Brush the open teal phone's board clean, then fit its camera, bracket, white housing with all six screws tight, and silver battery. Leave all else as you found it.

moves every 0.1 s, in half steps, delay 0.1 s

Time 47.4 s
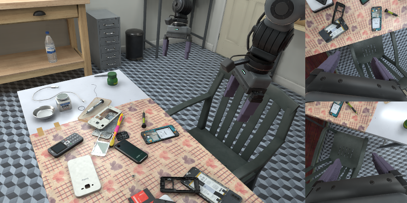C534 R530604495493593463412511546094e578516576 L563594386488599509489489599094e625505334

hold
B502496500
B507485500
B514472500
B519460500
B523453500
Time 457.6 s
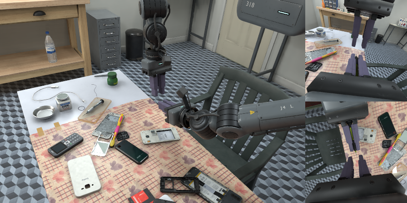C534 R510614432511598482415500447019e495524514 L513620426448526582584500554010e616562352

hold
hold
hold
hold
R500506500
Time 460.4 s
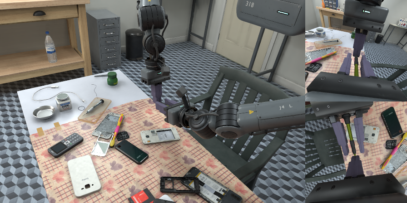C534 R510623431511598482416500446000e496529512 L514620426448526581584500554030e616562352

L501500499
L502498496
L505496490
L510494485
L518492475
L524490464
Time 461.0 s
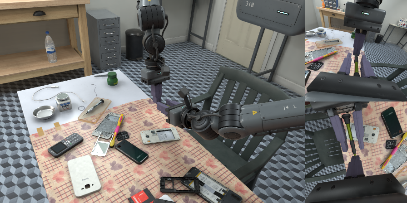C534 R510623431511598482416500446000e496529512 L516619422448526581584500554030e619560350

L528486454
L534482446
L536482442
L536482445
L528486457
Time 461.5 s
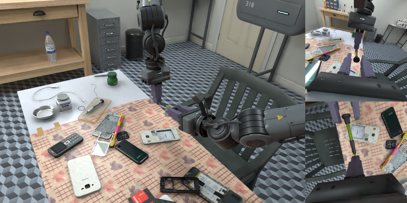C534 R510623431511598482416500446000e496529512 L525614407448526581584500554030e629554343

L516492474
R497502506503504500500 L512496483500498500500
R491508511504510502500 L511498482500490497500
R482518522508522503500 L516502474497480494500
R469532537514538503500 L524504464496470490500
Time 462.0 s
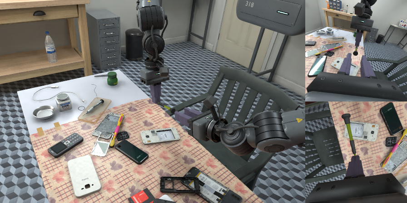C534 R508625433509598485411501454000e496530512 L529613401442528577580499561030e637552341

R462542547518546505500 L531504452495460488500
R460546551520548506500 L539506442495452488500
R467544544517542506500 L543506438495450486500
R476544533513532505500 L540504438495452486500
R482540519508520503500 L540504438493452487500
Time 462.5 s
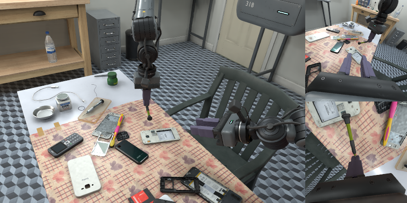C534 R499635445501600498401501490000e496534513 L539614387421539548550495586030e655548340

R491536508 L542504436493450487500
R499528501 L545504434495448486500
R501520499500500500500 L548504434495446486500
R500512500 L546504438493450487500
R500508500 L542504445493456487500
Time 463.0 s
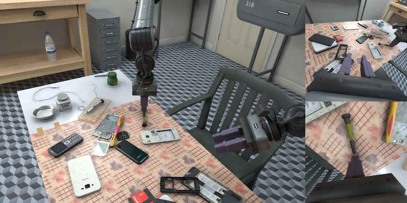C534 R498644446500600500400500496000e498540511 L552616367415553500499497600030e672540341

L533504456496466490500
L524502470497476494500
L513502482499486496500
hold
hold
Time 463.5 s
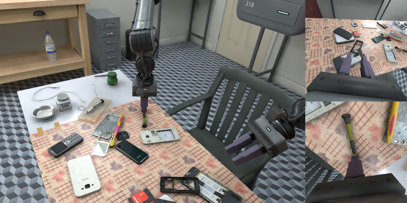C534 R498644446500600500400500496000e498540511 L558616359420557483479500598030e675538342

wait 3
L499500501
hold
L499500501
hold
hold
R500500500500500500520 L500502486500494500538
R500498500 L501504466500488500500
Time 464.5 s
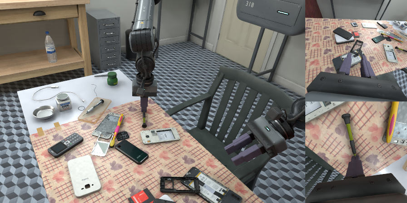C534 R498644446500600500400500496000e498540511 L558616359420557482478500598030e674539342

R500492500 L502506441500480500500
R499482499 L503510418500472497500
R497468500 L503510404500466497500e487498495
R497458503496502501500 L503510401501464499500e483498494
R497454511487508504500 L504512398501462499500
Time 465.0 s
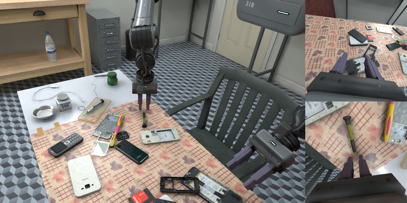C534 R498639446500600499400500496020e497536513 L558618339427558464455500589066e672538341

R492456521479516506500 L507514396501462499500
R488464531466524510500 L508512394501462499500
R485468536454532515500 L508512391500460497500
R484470542451534515500 L508512394500460497500
R483470543450534514500 L508514397501460499500
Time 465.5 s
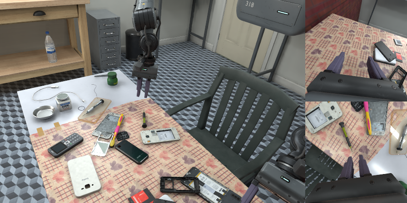C534 R495628453487595471402492519020e499535547 L560622309446560441426499567068e666542340

R480468543447534517500 L508512397501462499500
R480468546446536518500 L508510403501464499500
R480468546449534515500 L509510410500466497500
R480468543453530514500 L509510415500468497500
R485476533464524511500 L505506435500476500500
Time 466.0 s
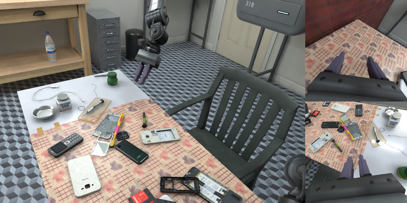C534 R490619466460569440415496553020e516535578 L562626282470561427407500537068e654548340

R489486521478516509500 L503504459500486500500
R495494510488506505500
L499500496500498500500
hold
hold
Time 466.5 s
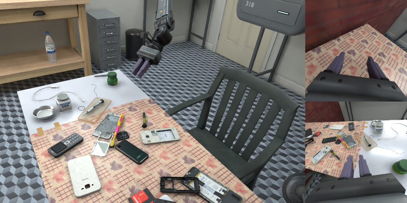C534 R488616470450557435421500561020e519535581 L563627274478562424404500528068e650550340

B500500499
B500500492
B500500480
B500500466
B500501452
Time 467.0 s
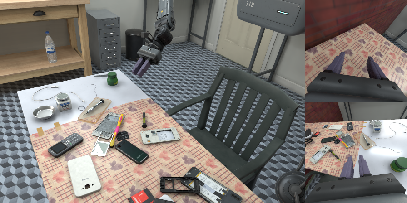C534 R488616475448557437423500564020e525535587 L554626277474562425405500532068e642550339

B501501442
B501501435
B501501430
L501500501 B500501428
B500501430
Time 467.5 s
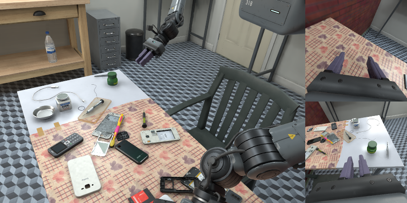C534 R491616507434557451441500581020e556535607 L508626298457562434416500554068e607550337

B500501435
B501501443
B500501453
B500501466
R501502499 B500500480
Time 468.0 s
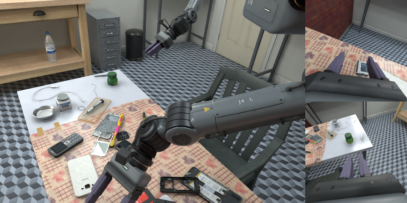C534 R501616534425557467460500592020e584535616 L472626327444562445430500571068e579550342

hold
hold
hold
hold
hold
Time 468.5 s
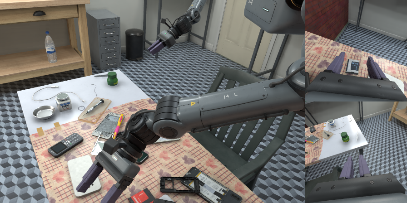C534 R502616536424557469462500592020e585535617 L469626330443562446431500573068e578550343

L500506500500500500492
L500514500
L501526501
L501536501
L501542499
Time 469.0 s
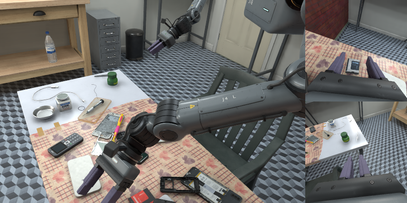C534 R502616537424557469462500592020e585535617 L469631330443562446431500573060e577552344

L503542500
L503536500
L501528499
L500518500500498500500
L500510500
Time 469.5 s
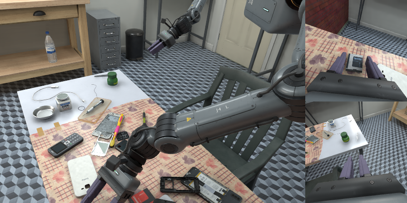C534 R503616537424557469462500592020e585535617 L469640330443562446431500573060e575556348

hold
hold
L500500500500500500480
hold
hold
hold
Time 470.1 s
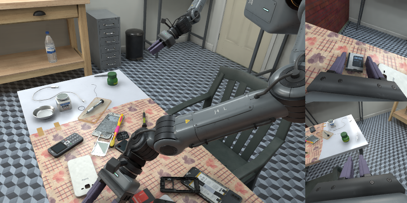C534 R502616537424557469462500592020e585535617 L469641330443562445431500572058e574557348

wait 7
L501500499
hold
hold
hold
L500498500
L500494500
